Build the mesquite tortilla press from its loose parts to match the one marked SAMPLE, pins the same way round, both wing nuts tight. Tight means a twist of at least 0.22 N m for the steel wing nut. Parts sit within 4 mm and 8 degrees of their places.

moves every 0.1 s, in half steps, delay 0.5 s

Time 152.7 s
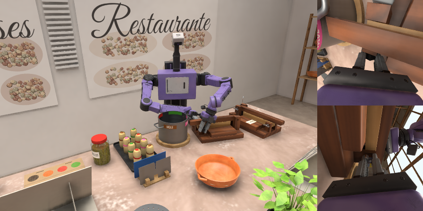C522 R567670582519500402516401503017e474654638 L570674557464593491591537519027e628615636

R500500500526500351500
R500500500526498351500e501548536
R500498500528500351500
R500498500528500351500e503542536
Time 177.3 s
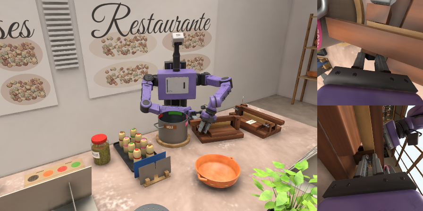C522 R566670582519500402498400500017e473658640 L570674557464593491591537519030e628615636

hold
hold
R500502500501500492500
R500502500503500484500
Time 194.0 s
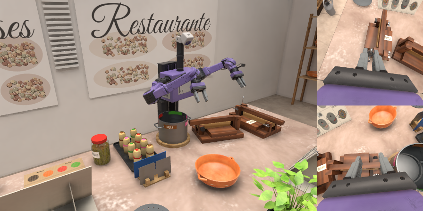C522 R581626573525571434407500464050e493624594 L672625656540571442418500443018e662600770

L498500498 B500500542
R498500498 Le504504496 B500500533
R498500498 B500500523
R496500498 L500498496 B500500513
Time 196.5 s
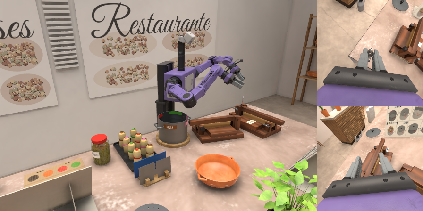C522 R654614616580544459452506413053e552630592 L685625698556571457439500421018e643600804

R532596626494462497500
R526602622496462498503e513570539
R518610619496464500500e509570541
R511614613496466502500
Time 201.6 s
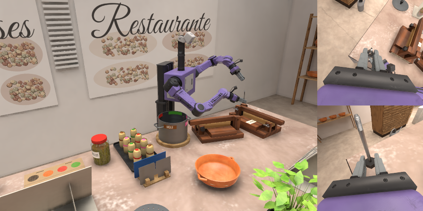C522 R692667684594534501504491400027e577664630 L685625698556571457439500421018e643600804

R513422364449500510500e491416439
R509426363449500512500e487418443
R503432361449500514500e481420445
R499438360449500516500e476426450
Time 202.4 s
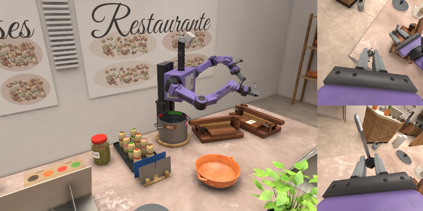C522 R699642646594533487509443418027e577641611 L685625698556571457439500421018e643600804

R471474362456496528500e465448467
R465482364456496532500e465458469
R459490365459494533500
R453498367459492535500
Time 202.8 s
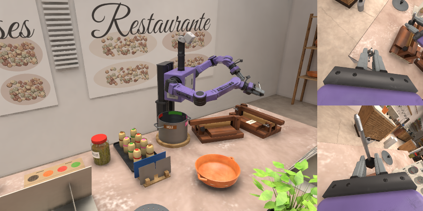C522 R698635628591537480515427433027e574633606 L685625698556571457439500421018e643600804

R447504368463492537500
R441512370463490539500
R435520373467488541500
R430526375469486541500e458484477
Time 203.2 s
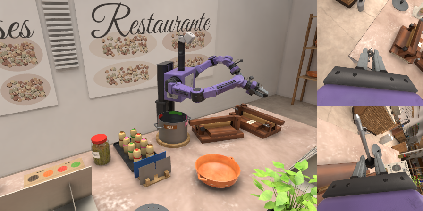C522 R693631605584546471530416455027e567623600 L685625698556571457439500421018e643600804

R422532380471486542500e460490479
R416540382474484544500
R410546387478482544500
R407550391480480546500
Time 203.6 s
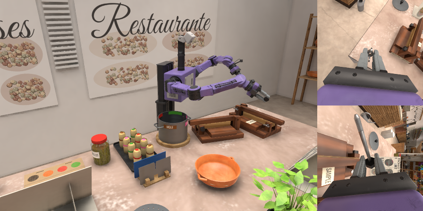C522 R685633585576555465548417473027e561618596 L685625698556571457439500421018e643600804

R399558396484476545500
R395562400486476545500
R390566407490474545500
R391568417493472543500
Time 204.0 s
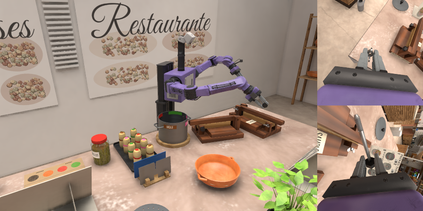C522 R675637569567564462565425488027e556617593 L685625698556571457439500421018e643600804

R398566430497474538500
R409564447499478532500
R434562475500484522500
R456560502
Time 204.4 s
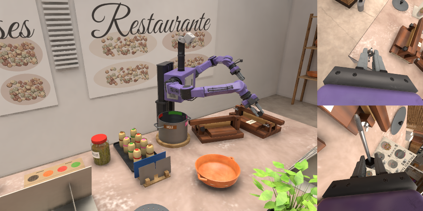C522 R660646553555575463581442503027e549616591 L685625698556571457439500421018e643600804

R477552518
R488540519
R495524514
hold
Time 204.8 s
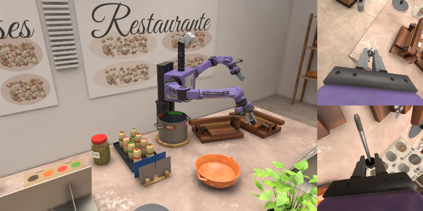C522 R644657542543584468590460516027e541617588 L685625698556571457439500421018e643600804

hold
hold
hold
hold
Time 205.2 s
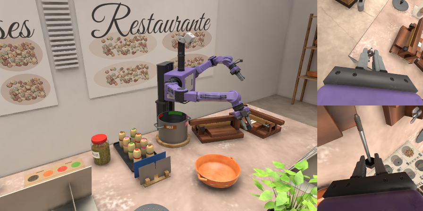C522 R641664544542586469591462518027e538619587 L685625698556571457439500421018e643600803

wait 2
Le512520497
Re500506500 Le518534495
Le523550492
Le521552490
Le521556488
Le519556488
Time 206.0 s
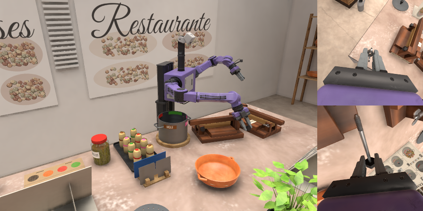C522 R641665545542586469591462518027e538619587 L685625698556571457439500421018e643600803

Le519556484
Le518558480
Le518558476
Le518560474
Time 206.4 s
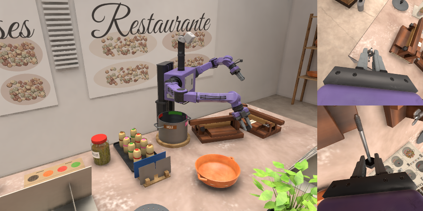C522 R641665545542586469591462518027e538620587 L685625698556571457439500421018e646608802

Le514550479
hold
hold
hold
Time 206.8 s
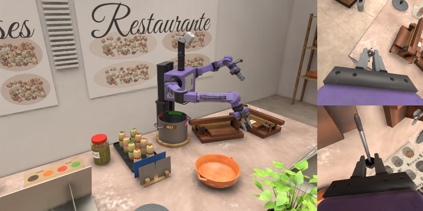C522 R641665545542586469591462518027e538620587 L685625698556571457439500421018e649617800

hold
hold
L497490490498502500500
L494478478494502500500
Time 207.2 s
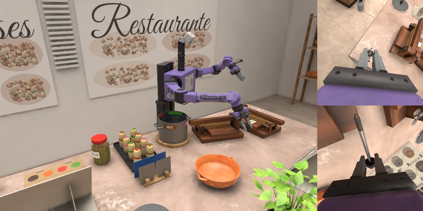C522 R641665545542586469591462518027e538620587 L685625698556571457439500421018e651623797

L488454455488506499500
L482432433484508499500
L479410413478510498500e528484421
L474396400476512498500
L469390392472512498500
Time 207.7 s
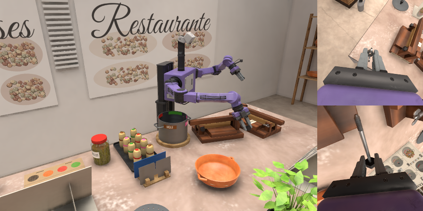C522 R641665545542586469591462518027e538620587 L685625697556571456439499421018e651623796

L464394385470514498500
L456404377466514499500
L447418370464516499500
L439436365462518499500
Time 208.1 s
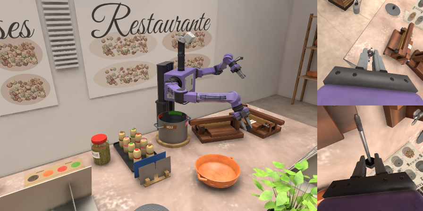C522 R641665545542586469591462518027e538620587 L683615687554567449436493424018e655620786

L431454363460518501500
L425484364460518501500e496546402
L421514370460518503500e490568408
L420546380462518503500
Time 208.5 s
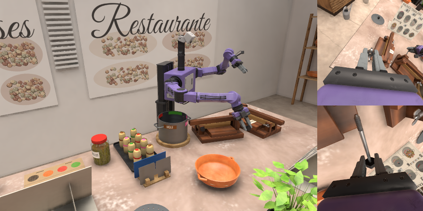C522 R641665545542586469591462518027e538620587 L678601672551559437431484429018e657617775

L421570394464516505500
L422590404466516505500
L423600414468516505500
L423608420470514504500
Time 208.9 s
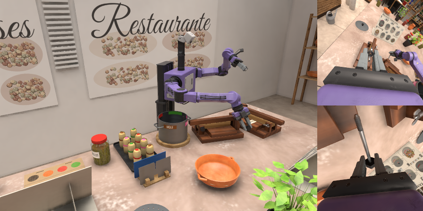C522 R641665545542586469591462518027e538620587 L669593652544546423426471440018e658619760

L426614428474514504500
L429620438476512506500
L431624445478510506500e441620487
L434628451478510506500e431620492
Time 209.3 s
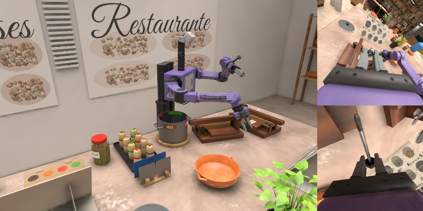C522 R641665545542586469591462518027e538620587 L658601635537532413422459452018e656632749

L436630453478510506500e421618494
L436632455480510506500
L436630457480510506500
L440624459482510505500
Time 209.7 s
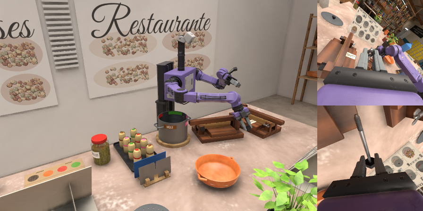C522 R641665545542586469591462518027e538620587 L647618623530519407420451464018e650649745

L447614460482508503500
L462592457
L478572454492504501500
L492548456
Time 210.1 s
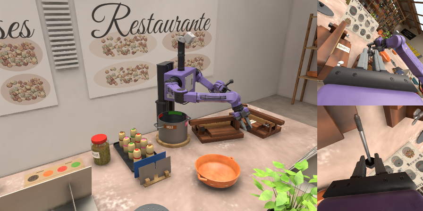C522 R641665545542586469591462518027e538620587 L636640614524509403420445475018e636670743

L499532464
L502518478
hold
hold
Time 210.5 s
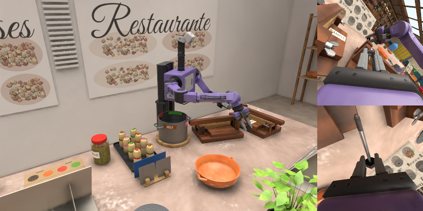C522 R641665545542586469591462518027e538620587 L629656608520501402421442483018e623680741

hold
hold
R500500502
R500500504498498502500
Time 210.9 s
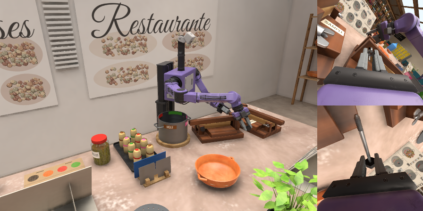C522 R641665545542586469591462518027e538620587 L628662602519500402420442484018e621680738

R501500508
R501500512
R499500514498498500500
R497500514
R497498516
R497498516
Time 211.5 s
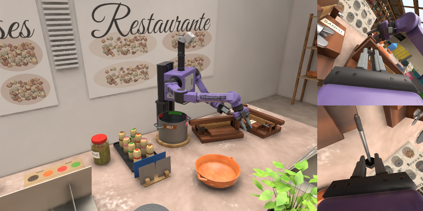C522 R641665545541586469591463518027e538620587 L628662602519500402420442484018e621680738

R497498518
R495498516
R495500516
R495500516
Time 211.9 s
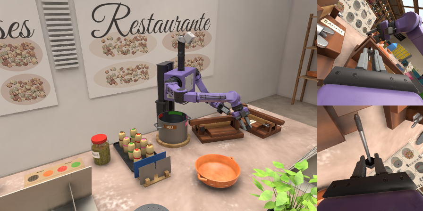C522 R641665547541586469591463519027e537620587 L628662602519500402420441484018e621680738

R495500516
R497500516
R497500518
R497500516
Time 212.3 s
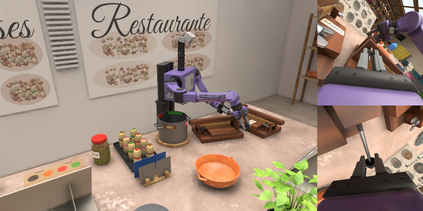C522 R640665550541586469591463519027e536620587 L628662602519500402420442484018e621680738

R497500516
R497500516
R495500516
R495500516
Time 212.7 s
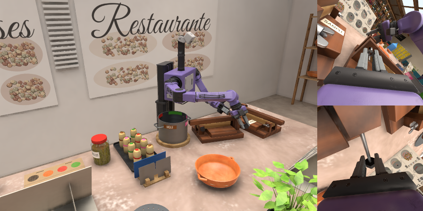C522 R640665552541586469591463519027e535619587 L628662602519500402420441484018e621680738

R495500516
R497500516
R497500516
R497500516
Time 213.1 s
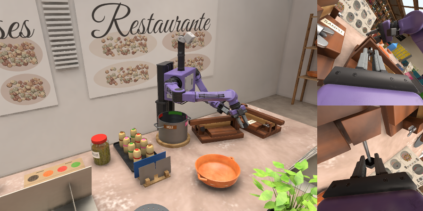C522 R639665554541586469591463519027e534619586 L628662602519500402420441484018e621680738

R497500516
R495500518
R495500516
R495500516
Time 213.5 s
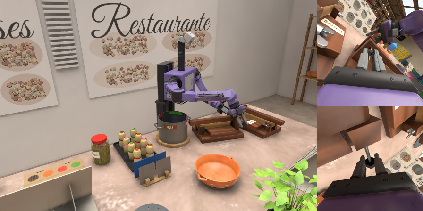C522 R639665557542585469591463519027e533619586 L628662602519500402420441484018e621680738

R497500516
R497500516
R497500516
R497500516
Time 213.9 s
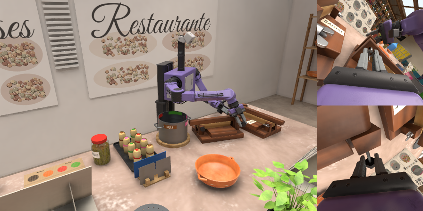C522 R638665559541585469591463519027e532619586 L628662602519500402420441484018e621680738

R497500516
R497500516
R497500518
R497500516
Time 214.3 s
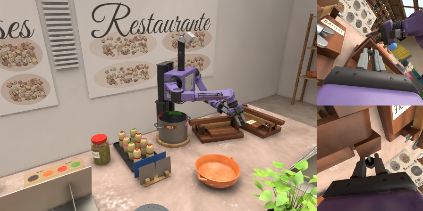C522 R638665562541586469591463519027e531619586 L628662602519500402420441484018e621680738

hold
R498500506
hold
hold
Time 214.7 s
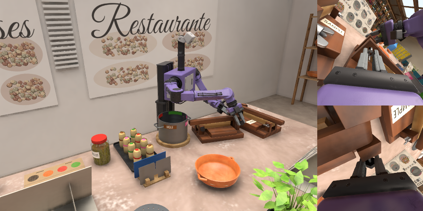C522 R637665564541586469591463519027e531619586 L628662602519500402420441484018e621680738

hold
R500500500500500500515
hold
hold
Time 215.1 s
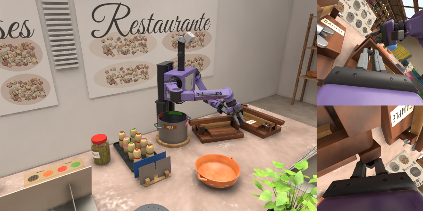C522 R637665566541586469591463519027e530619586 L628662602519500402420441484018e621680738

hold
hold
R500500498504498502500
R502500496510496503500
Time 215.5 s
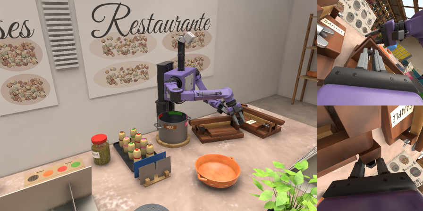C522 R637665566541586469591463519042e530619586 L628662602519500402420441484018e621680738

R501500492520492504500
R503502490531488506500
R503502488537484507500
R503500486539484507500
R503498488537484507500
R503498490533486505500
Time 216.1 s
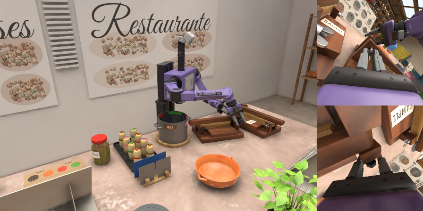C522 R637665566541586471591463519042e530619586 L628662602519500402420442484018e621680738

R501498492526490504500
R502498496518492503500
hold
hold
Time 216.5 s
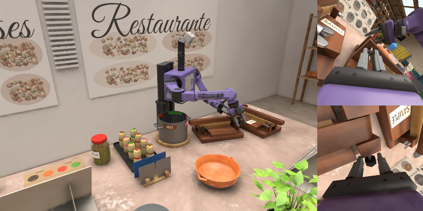C522 R637665564539591488591463519042e533619586 L628662602519500402420442484018e621680738

R500500500
R500500498500500500460
R500500498500500500460
R500500500500500500462
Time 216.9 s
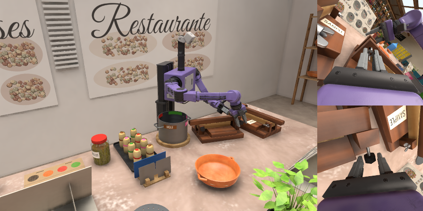C522 R638665562537593505591463519042e538619587 L628662602519500402420441484018e621680738

hold
hold
R498500506
R497500512
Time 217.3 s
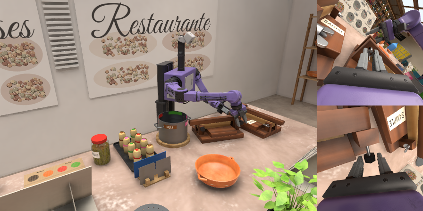C522 R638665562537593507591463520029e539619587 L628662602519500402420441484018e621680738

R496500520
R494500527
R494500531
R494500531
R494500527
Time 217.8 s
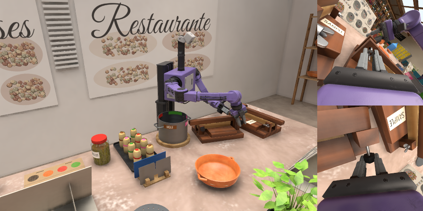C522 R638665563537593507591463520027e539619587 L628662602519500402420441484018e621680738

R496500520
R497500514
hold
hold
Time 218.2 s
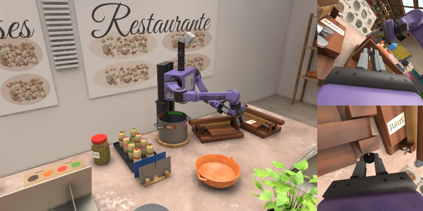C522 R637665567537593507591462520027e536619587 L628662602519500402420442484018e621680738

hold
hold
hold
hold
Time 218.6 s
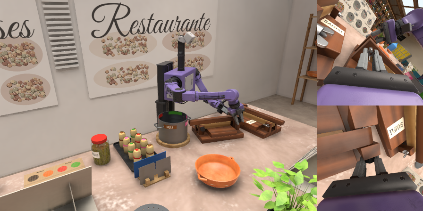C522 R636665569537593507591463520027e535619587 L628662602519500402420442484018e621680738

R500500502
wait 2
L500500500
L502500496500498502500
L501502492
L503502490
L503502490
L503502490498498500500
L501500492
L499500492
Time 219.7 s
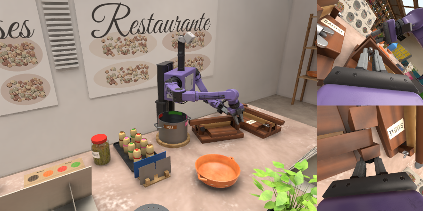C522 R636665570537593507591463520027e535619587 L628662602519500402420441484018e621680738

L501500492500500500500
L501500492
L503498492
L501500490
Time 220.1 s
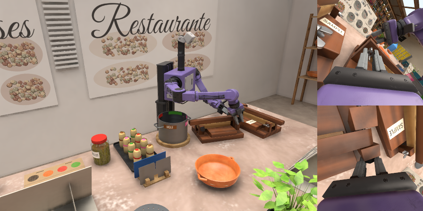C522 R636665570537593507591463520027e535619587 L629662600520500402421441484018e619680736

L503500488
L503500488
L503500488
L503500490
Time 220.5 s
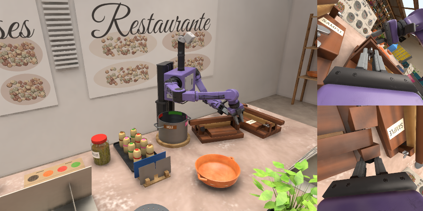C522 R636665570537593507591463520027e535619587 L629662599520500402421441484018e618680735

L501500492
R500500500500500500500 L500500500
R500500502 L500500502
hold
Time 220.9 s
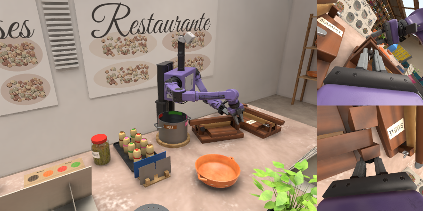C522 R636665570537593507591463520027e535619587 L629662597520500402421441484018e618679734

hold
hold
hold
L500498500509500457500
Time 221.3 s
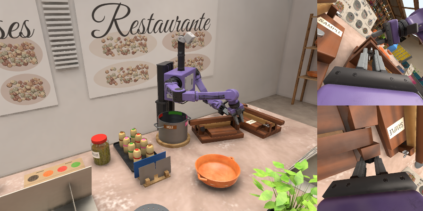C522 R636665569537593507591463520027e535619587 L629662597520500402421441484018e618679733

L500498500517500414500
L500498500526500377500
L502500500529500361500
L502500500530500355500
L502500500530500353500
L500500500530500353500
L502500500530500353500
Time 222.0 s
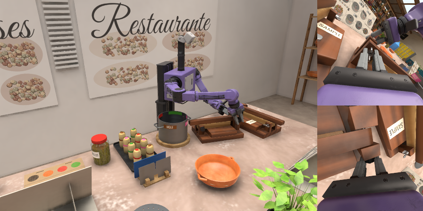C522 R636665569537593507591462520027e535619587 L629662597520500402410461481018e623676733

L502500500530500353500e551414486
L502498500530502353500
L500498500530502355500
L500498500530500353500
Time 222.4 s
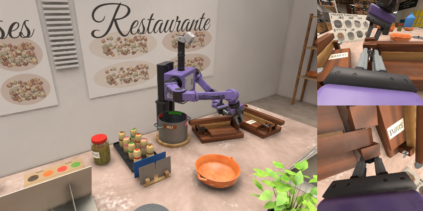C522 R636665569537593507591462520027e535619587 L629662597521500402406527480018e632668733

L500500500530500353500
L500500500530500353500e512402469
L500500500530502353500
L502500500529502361500
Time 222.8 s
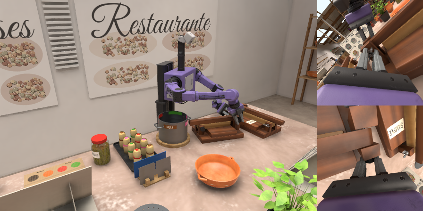C522 R636665569537593507591462520027e535619587 L629662597521500402452587490018e641655731

L502500500522500396500
L502500500513500439534
L502500500503500486500
L502498500497500518500e505516510
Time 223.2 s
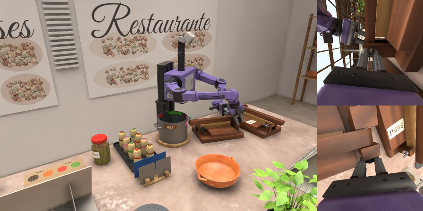C522 R636665570537593507591463520027e535619587 L629662597520500402535593507018e645636726

L500498500493500537500
L500500502492500545500
L500500502490500549500
L498500500488500555500
